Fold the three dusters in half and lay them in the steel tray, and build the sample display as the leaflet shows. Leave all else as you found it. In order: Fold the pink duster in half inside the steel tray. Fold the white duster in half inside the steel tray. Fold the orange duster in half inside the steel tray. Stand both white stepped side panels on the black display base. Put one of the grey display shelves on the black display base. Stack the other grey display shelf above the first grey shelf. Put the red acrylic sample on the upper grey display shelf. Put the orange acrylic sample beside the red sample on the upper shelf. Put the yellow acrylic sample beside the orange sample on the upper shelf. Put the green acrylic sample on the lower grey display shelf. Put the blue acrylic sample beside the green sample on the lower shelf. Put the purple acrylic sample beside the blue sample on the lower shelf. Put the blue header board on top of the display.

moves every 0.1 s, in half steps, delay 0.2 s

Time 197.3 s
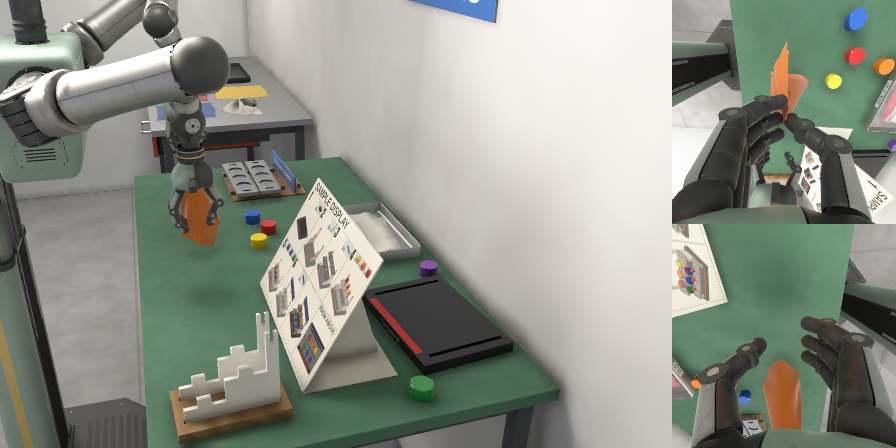C525 R421652579500600500404500471039t500470645i523527647m500528647r477528647e442552516 L407626626500600500596500529000t500509643i523495645m500492646r477495645e387532694

hold
hold
hold
hold
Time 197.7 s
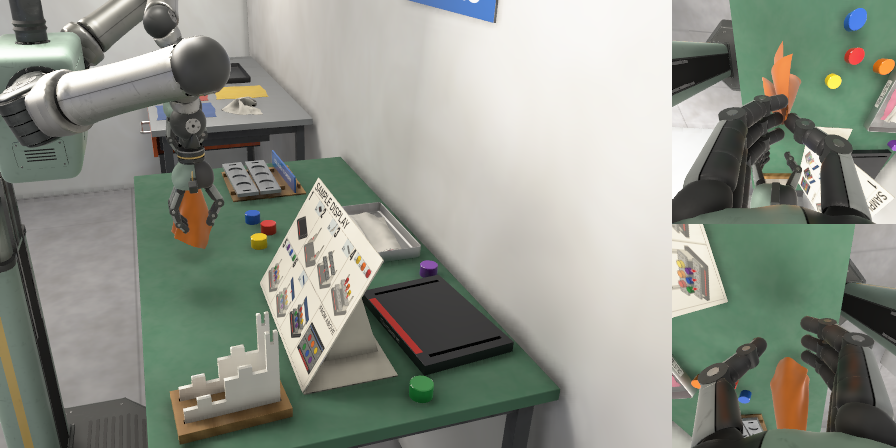C525 R421652579500600500404500471039t500470645i523527647m500528647r477528647e442552516 L407626626500600500596500529000t500509643i523495645m500492646r477495645e387532694

hold
hold
hold
hold
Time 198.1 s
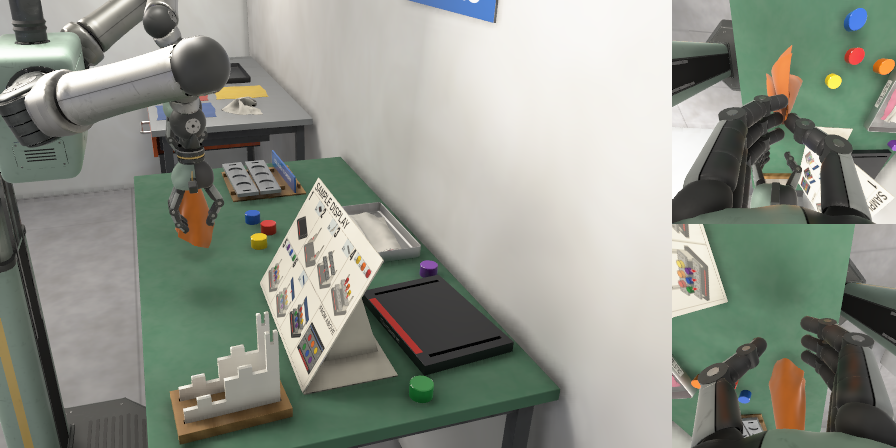C525 R421652579500600500404500471039t500470645i523527647m500528647r477528647e442552516 L407626626500600500596500529000t500509643i523495645m500492646r477495645e387532694

hold
hold
hold
hold
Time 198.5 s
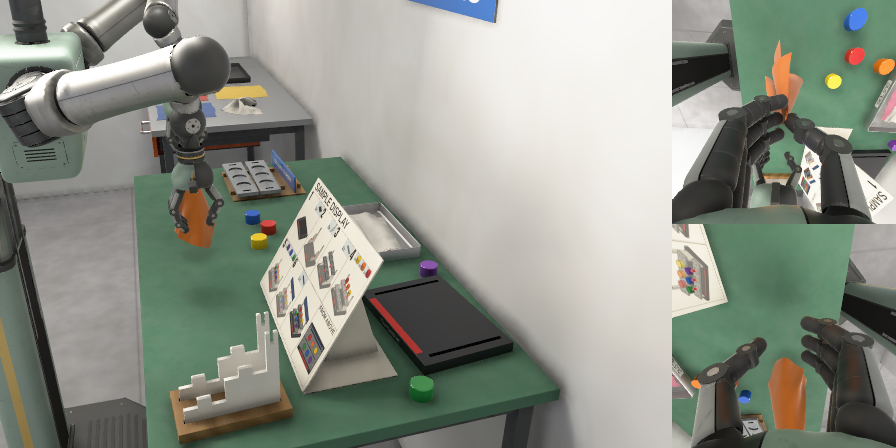C525 R421652579500600500404500471039t500470645i523527647m500528647r477528647e442552516 L407626626500600500596500529000t500509643i523495645m500492646r477495645e387532694

hold
hold
hold
hold
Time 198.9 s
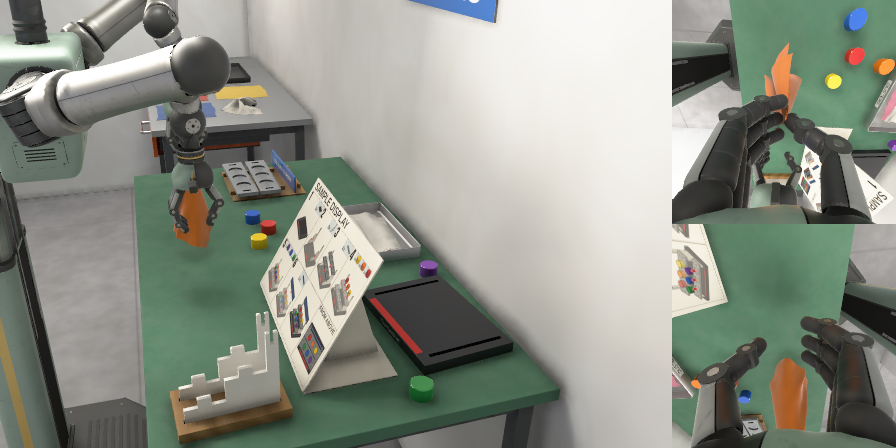C525 R421652579500600500404500471039t500470645i523527647m500528647r477528647e442552516 L407626626500600500596500529000t500509643i523495645m500492646r477495645e387532694

hold
hold
hold
hold
